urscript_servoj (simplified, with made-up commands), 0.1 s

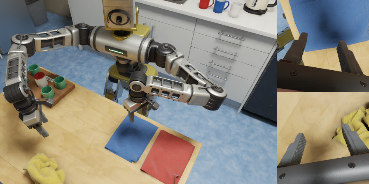R joints 104 26 -102 70 -67 87 -90, 527 -119 961, -7 15 -99, 73 68 5, 66. L joints 87 59 -74 133 -81 102 -45, 312 201 949, -1 0 -100, 87 -50 -1, 55. Torso joints 346. Base. Camera 832 422 1691, -64 -27 -72, -40 92 1
right: servoj([1.8202, 0.4466, -1.7719, 1.2274, -1.1721, 1.5131, -1.5692])
right: rq_move(102)
left: servoj([1.5235, 1.0269, -1.2829, 2.3170, -1.4083, 1.7733, -0.7908])
left: rq_move(129)
set_torso([0.346])
set_base([0.000, 0.000, 0.0000])

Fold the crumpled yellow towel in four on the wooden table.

right: servoj([1.8356, 0.4799, -1.8033, 1.2592, -1.1395, 1.4684, -1.4310])
left: servoj([1.5255, 1.0261, -1.2815, 2.3161, -1.4056, 1.7751, -0.7903])
